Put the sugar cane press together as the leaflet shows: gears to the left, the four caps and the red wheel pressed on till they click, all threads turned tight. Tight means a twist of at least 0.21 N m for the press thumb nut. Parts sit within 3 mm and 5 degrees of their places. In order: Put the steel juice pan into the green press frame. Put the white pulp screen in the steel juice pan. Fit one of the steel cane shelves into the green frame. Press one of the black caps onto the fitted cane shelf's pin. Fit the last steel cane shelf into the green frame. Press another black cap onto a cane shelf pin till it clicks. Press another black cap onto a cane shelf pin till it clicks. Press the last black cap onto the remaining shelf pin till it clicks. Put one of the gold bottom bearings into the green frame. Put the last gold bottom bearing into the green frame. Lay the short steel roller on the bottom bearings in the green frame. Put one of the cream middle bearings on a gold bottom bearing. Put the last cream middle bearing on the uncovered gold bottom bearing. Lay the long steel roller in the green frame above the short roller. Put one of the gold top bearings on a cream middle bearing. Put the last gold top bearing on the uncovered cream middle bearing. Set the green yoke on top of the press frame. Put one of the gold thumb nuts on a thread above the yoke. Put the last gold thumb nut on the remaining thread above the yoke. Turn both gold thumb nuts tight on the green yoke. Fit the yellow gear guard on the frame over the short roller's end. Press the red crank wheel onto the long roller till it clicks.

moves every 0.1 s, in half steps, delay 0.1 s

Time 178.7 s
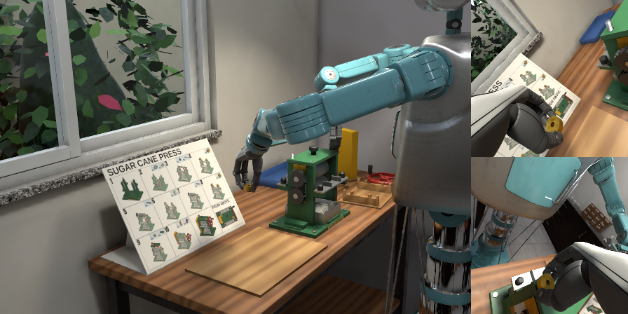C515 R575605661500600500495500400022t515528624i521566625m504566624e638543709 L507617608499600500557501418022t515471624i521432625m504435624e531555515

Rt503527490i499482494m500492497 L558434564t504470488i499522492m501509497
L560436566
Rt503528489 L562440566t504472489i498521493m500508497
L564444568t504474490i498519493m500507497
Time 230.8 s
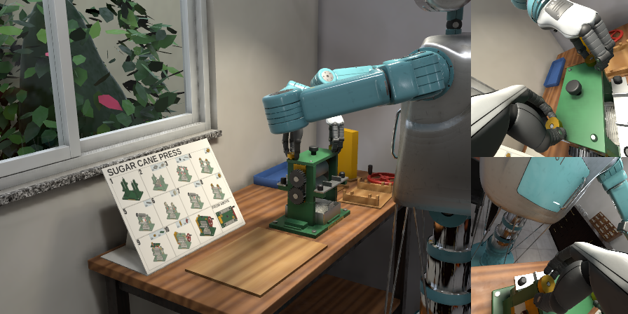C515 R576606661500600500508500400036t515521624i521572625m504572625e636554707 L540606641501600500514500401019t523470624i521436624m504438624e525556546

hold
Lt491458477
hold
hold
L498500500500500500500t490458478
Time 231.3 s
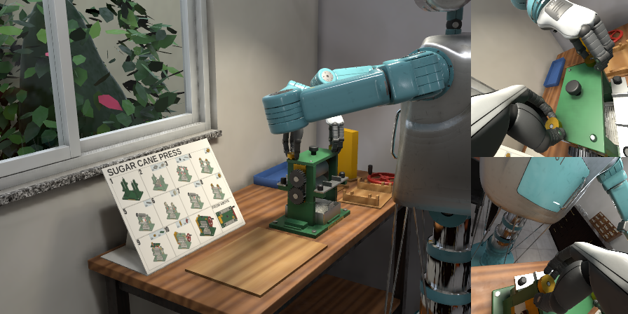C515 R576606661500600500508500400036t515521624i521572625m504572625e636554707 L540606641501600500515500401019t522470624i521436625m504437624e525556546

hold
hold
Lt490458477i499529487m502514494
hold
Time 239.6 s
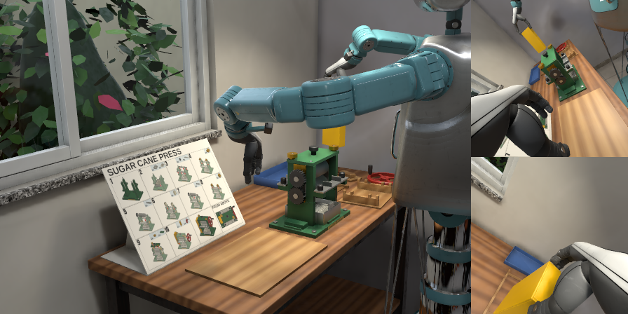C515 R584572713499600500436499577070t515505625i522589625m504590625e671536717 L506601574500600500472500404060t515491624i521415625m504416625e540544497

R452456407498494500500e417468486
R452456407498494500500t501528497i499482499m500491499e413468480
R452458407500494500500t501528498e412468476
R452458407500494500500e415464466
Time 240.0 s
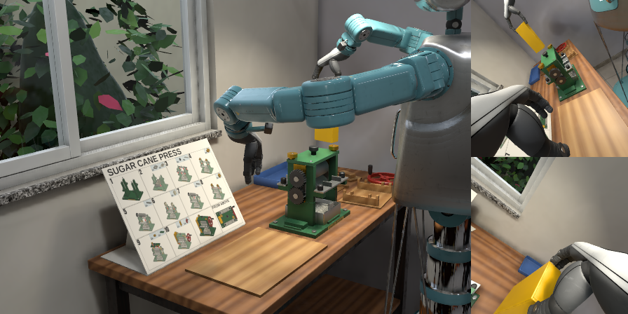C515 R573563692500600500432500574070t515505625i521589625m504590625e653529714 L506601574500600500472500404060t515491624i521415625m504416625e540543497

R452458407500494500500t501527498m500492500
R452460405500494500500t502532496i500480499m500490499
R452462405500494500500t502538494i500475498m500488499e425456445
R450466405500492500500t503541493i499474498m500487499e433446438
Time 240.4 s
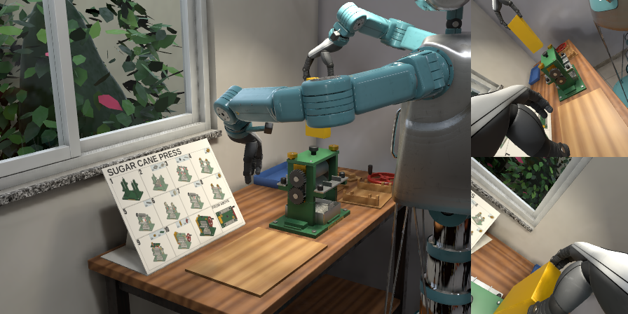C515 R561553670500600500429500570070t515505625i522589625m504590625e631519703 L506601574500600500472500404060t515491624i521415625m504416625e540543497

R451470403500492502500e436454432
R451476401498492502500t503539494e441458426
R451482403500492500500t502537494i500475498m500488499e445460421
R451492403500492502500t502535495i500476498e447472419
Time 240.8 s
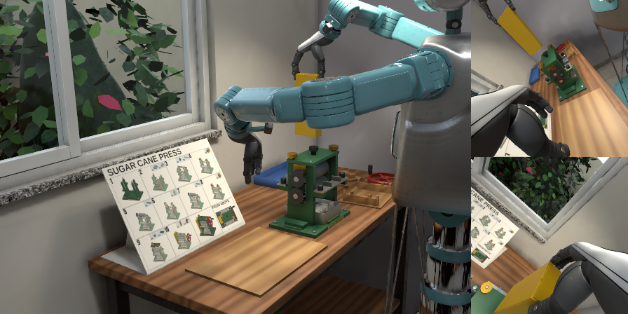C515 R552549651500600500425500567070t515505625i521589625m504590625e620512691 L506601574500600500472500404060t515491624i521415625m504416625e540543497

R451504403500492502500t502534496i500477499m500489499e447490419
R456522412500492502500t502533496i499478499e459490424 L500500500
R463540426500492502500t502532496i499479499m500490499e467500439
R478554456500492502500t502538494i499475498m500488499e477518470
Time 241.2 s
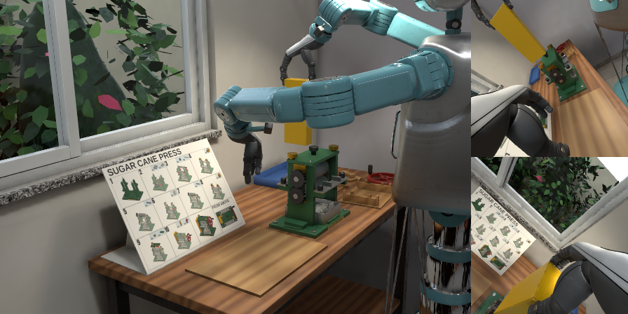C515 R542552631500600501422500562070t515505625i521590626m504590625e610508674 L506601574500600500472500404060t515491624i521415625m504416625e540543497

R492564483t502540493i499473497m500487498e482540498
R498582500t502538494i499474498e485550511
R500596504t502537495i499475498m500488499e487554513
R502604502t502535495i500477498e484578517
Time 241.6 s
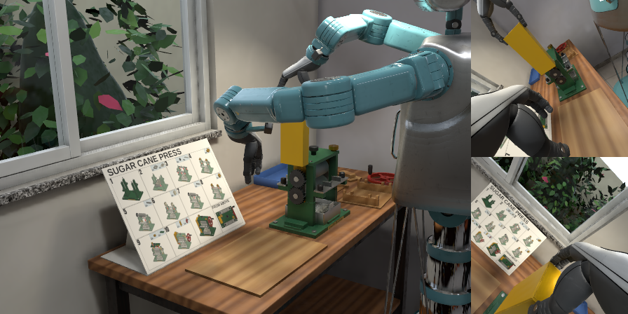C515 R540568628499600501420499560070t515505625i521589626m503590625e605515670 L506601574500600500472500404060t515491624i521415625m504416625e540544497

R502604500e486600517
R502604502t503538494i500475498e491604511
R502604504e497608506
R502600502t502537494e504610500
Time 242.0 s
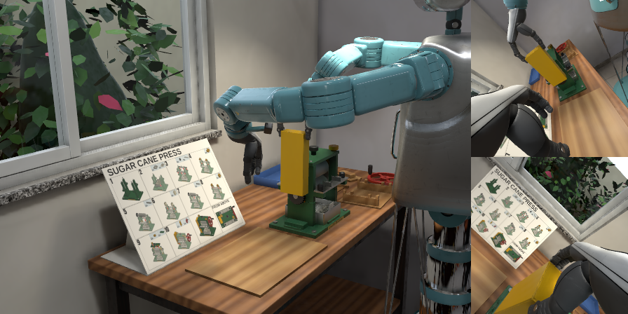C515 R540590628499600500420499560070t515505625i522589626m504590625e602534673 L506601574500600500472500404060t515491624i521415625m504416625e540543497

R502592502t502536495i499477498e510596499
R502568502t502534495m500489499e510570497
R502542502e508542497
R500520500t502533496i499478499e504516498
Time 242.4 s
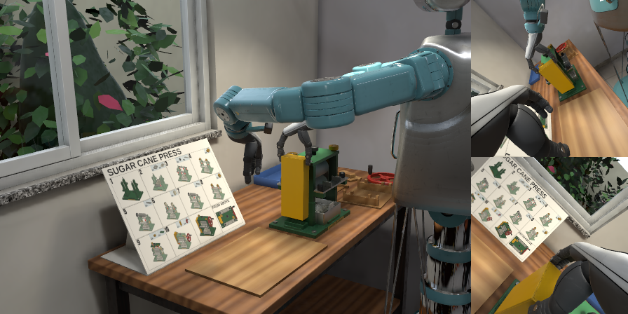C515 R540608628499600500420499560070t515505625i521589626m504590625e604554673 L506601574500600500472500404060t515491624i521415625m504416625e540544497

Ri499479499
Rt502532496m501490499
Rt503538494i500475498m501488499
R502498500t503540493i500473497m501487498
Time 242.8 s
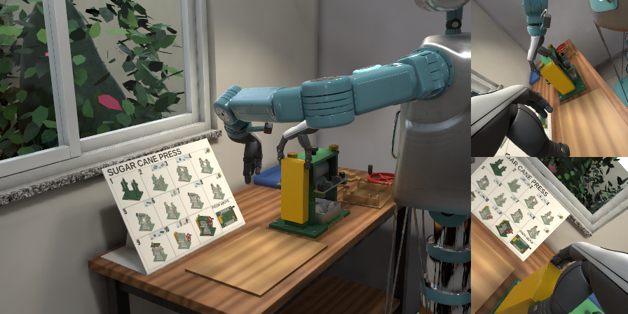C515 R540610628499600500420499560070t515505625i521590626m504590625e604556672 L506601574500600500472500404060t515491624i521415625m504416625e540543497

R504500502498498498500t503538494i499474498m500487499
R506502505t502537494i499475498m500488499
R506504503498498500500t502535495i499477498
R502506500
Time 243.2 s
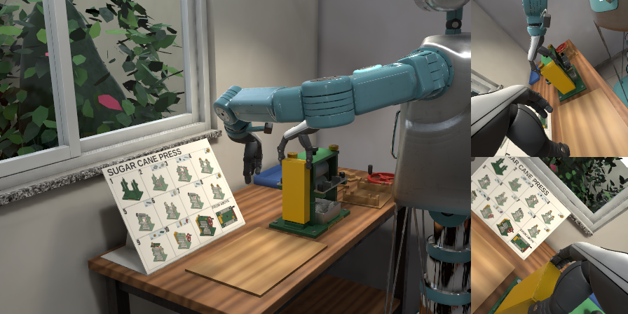C515 R541610629500600500419500559070t515505625i521589626m504590625e605557673 L506601574500600500472500404060t515491624i521415625m504416625e540543497

R500508500t502533496i499478499m500489499
R500510500e502518496
R500508500e504524496
R500508500e504520496
